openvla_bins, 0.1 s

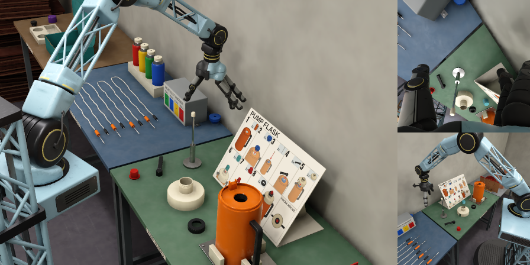R 43 -125 2059, -3 83 55, 96 18 -23, 152, tips 0 -93 176, 30 125 157, 0 90 178, -30 125 157. Camera 1957, 2 -84 -54

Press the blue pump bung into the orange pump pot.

128 129 134 130 148 139 255 128 128 128 128 128 128 128 128 128 128 128 128
